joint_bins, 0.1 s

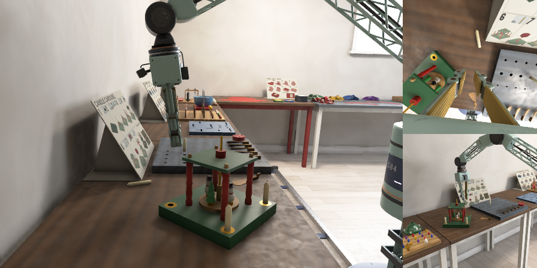R joints -9 55 65 2 68 7, 958 155 165, -14 1 -99, 2 -100 -1, 28. Torso joints 149. Camera 917 1035 381, -4 -97 -22, -100 3 3

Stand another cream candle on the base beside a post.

132 125 134 127 123 124 40 128
